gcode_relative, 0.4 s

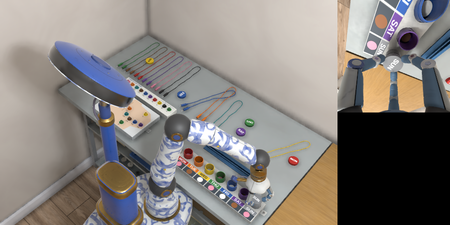R 287 -309 64, 7 -11 -99, 100 0 7, 41, tips 0 -30 145, 24 14 145, -24 14 145. Base. Camera -616 -625 1487, 52 46 -73, 68 -74 2

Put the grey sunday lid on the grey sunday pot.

G91 G1 X0.9 Y-2.9 Z-4.6 A0.4 B0.4 C0.0 S26.2
